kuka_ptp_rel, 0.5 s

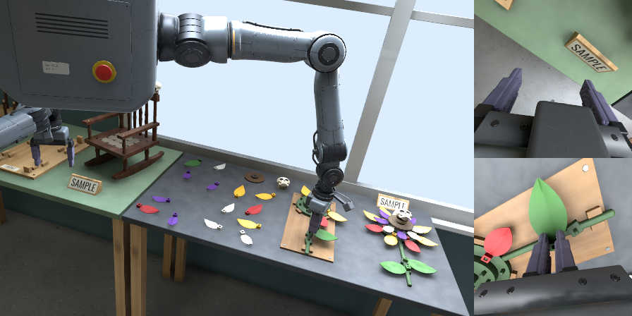R joints 36 99 -130 86 3 11 36, -19 -685 50, 0 0 -100, -76 66 0, 13. L joints -25 16 -24 132 14 -103 15, 250 170 123, 0 0 -100, 0 -100 0, 94. Torso joints 511. Base. Camera -874 -181 739, 87 -21 -45, -17 -98 13

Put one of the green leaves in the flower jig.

R: PTP_REL {A1 -0.19, A2 -2.07, A3 -1.38, A4 -1.60, A5 1.75, A6 -0.07, A7 1.51}
R: GRIP(8.9)
